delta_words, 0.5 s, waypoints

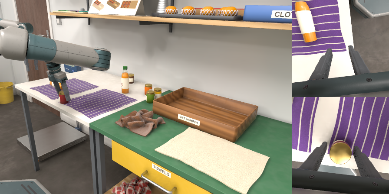R -475 492 1248, 13 98 16, 77 0 -64, 72. L -751 382 1468, 1 100 0, -65 0 -76, 45. Base. Camera 529, 1 36 93, 100 -3 0

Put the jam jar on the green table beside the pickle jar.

R right 1 down 3 away 1 tipaway 0 L right 0 tipaway 0 B500500500
